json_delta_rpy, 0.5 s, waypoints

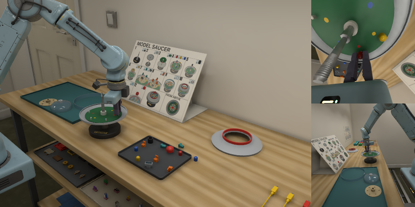R 478 -232 97, 0 0 -100, 87 50 0, 12. Base. Camera -129 -993 552, 67 62 -41, 68 -73 0

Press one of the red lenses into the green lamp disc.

{"arm": {"position": {"x": 0.2, "y": 0.1, "z": -9.0}, "grip": 0.00}}
